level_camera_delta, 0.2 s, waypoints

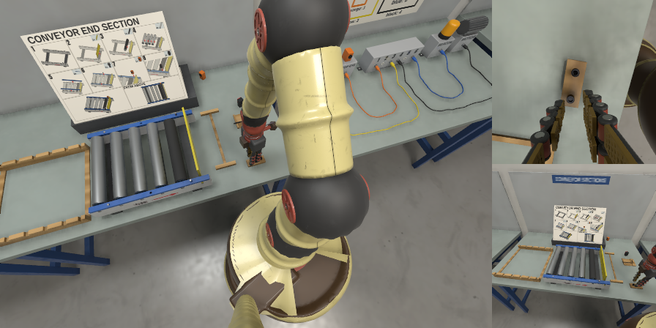R 26 836 444, 0 100 0, 50 0 -87, 26. Base. Camera 905, 0 90 44, 100 0 0

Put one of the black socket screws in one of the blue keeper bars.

R497515504500500500501 B500500500
